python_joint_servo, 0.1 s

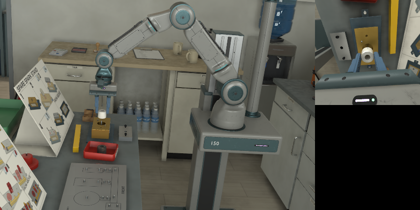R joints 88 35 -2 95 1 50 -91, 63 -541 111, 0 0 -100, 1 -100 0, 34. Torso joints 490. Base. Camera 1677 -465 734, -94 9 -34, 6 99 9
arm.servo_j([1.544, 0.608, -0.027, 1.661, 0.014, 0.870, -1.589])
arm.gripper.move(0.034)
torso.move(0.490)
base.move(0.000, 0.000, 0.000)

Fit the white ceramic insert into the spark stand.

arm.servo_j([1.552, 0.619, -0.024, 1.661, 0.024, 0.860, -1.592])
arm.gripper.move(0.000)
base.move(0.000, 0.000, 0.001)
